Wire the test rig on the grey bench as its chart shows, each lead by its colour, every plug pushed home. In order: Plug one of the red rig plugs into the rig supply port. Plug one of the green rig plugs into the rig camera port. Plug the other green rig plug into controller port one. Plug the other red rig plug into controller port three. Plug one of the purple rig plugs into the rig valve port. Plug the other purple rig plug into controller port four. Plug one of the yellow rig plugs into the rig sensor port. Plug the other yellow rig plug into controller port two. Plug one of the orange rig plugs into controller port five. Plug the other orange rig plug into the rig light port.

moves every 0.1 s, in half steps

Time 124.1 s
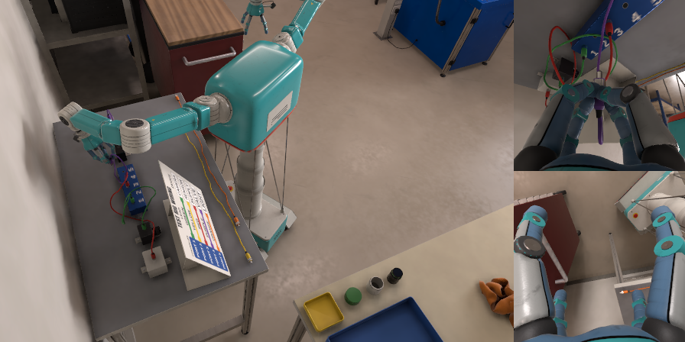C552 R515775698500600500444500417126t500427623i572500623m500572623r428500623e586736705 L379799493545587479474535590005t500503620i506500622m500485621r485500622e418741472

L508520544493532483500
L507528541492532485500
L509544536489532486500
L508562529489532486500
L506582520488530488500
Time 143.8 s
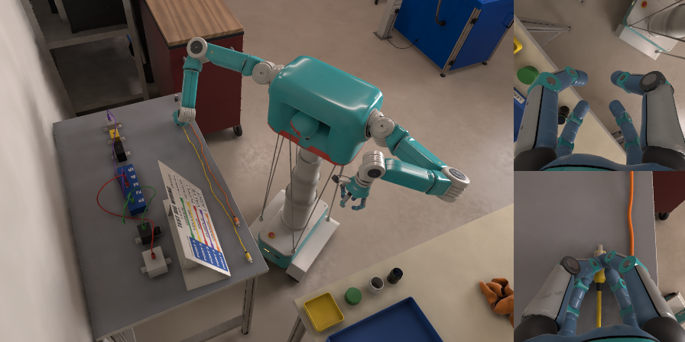C552 R427848602470574560587548485004t500498621i506500622m500515622r486500622e456763625 L604787446488599501438492578039t500526623i526500623m500474623r474500623e680754445

R500466500t500521483i467500469m500468475r531500476
R502470501t500518487i471500475m500472480r527500481
R499476502
R500486500t500518486r527500480
hold
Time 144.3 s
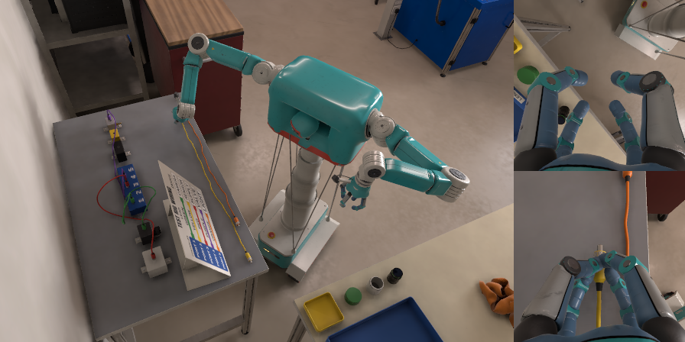C552 R427842602470574560587547485004t500498621i506500623m500515622r485500622e456759626 L604787446488599501438492578039t500526623i526500623m500474623r474500623e680754445

hold
hold
R494492499495508497500
R486484496489514495500
R480476495484522492500
R477472494479526493500
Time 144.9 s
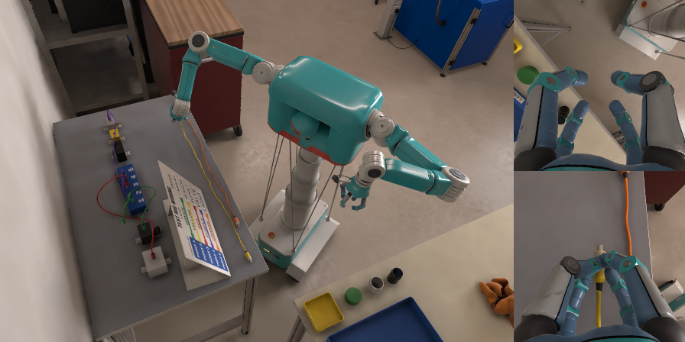C552 R425840601478579557586543473004t500498621i506500623m500515622r485500622e457756627 L604787446488599501438492578039t500526623i526500623m500474623r474500623e680754445

R476470491477528494500
R476470491477528494500
R476470491478528496500
R476470491477528498500
R476470491477530498500
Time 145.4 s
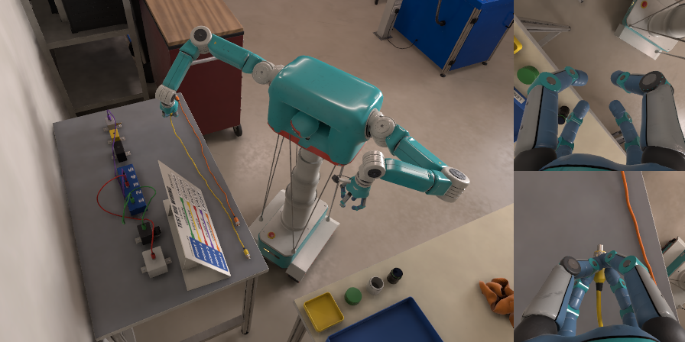C552 R419833598495591542577530444004t500498621i506500623m500515622r485500622e459752629 L604787446488599501438492578039t500526623i526500623m500474623r474500623e680754445

R476472491476530500500
R475474493475528502500r527501480
R475476493475528502500r527501480
R476478491477528502500r527501480
R475478488476528504500m501471479r527501480
